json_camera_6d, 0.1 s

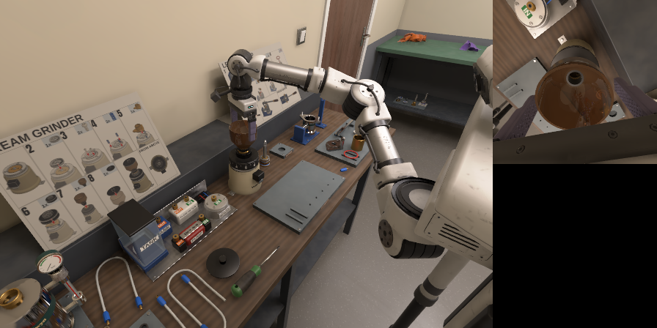R -12 -118 925, 3 80 60, -49 -51 70, 110. Base. Camera 697, -2 -79 -61
{"arm": {"position": [-0.012, -0.118, 0.925], "rotation": [-0.869, 0.314, -0.382, -0.494, -0.511, 0.704], "gripper": 0.110}, "base": [0.000, 0.000, 0.000]}

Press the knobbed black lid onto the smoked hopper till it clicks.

{"arm": {"position": [-0.013, -0.136, 0.910], "rotation": [-0.869, 0.313, -0.383, -0.494, -0.510, 0.704], "gripper": 0.110}, "base": [0.000, 0.000, 0.000]}
